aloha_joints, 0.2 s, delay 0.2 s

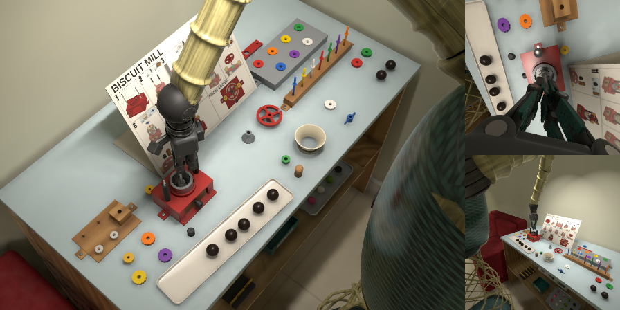R joints 121 3 31 108 117 32 18, 668 21 949, 0 0 -100, 83 -56 0, 7. Torso joints 792. Base. Camera 146 552 2062, 33 -46 -83, -81 -58 0
[2.115, 0.050, 0.549, 1.892, 2.051, 0.560, 0.306, 0.06, 0.792, 0.000, 0.000, 0.000]

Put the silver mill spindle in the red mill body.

[2.113, 0.051, 0.548, 1.892, 2.049, 0.558, 0.307, 0.21, 0.792, 0.000, 0.000, 0.000]
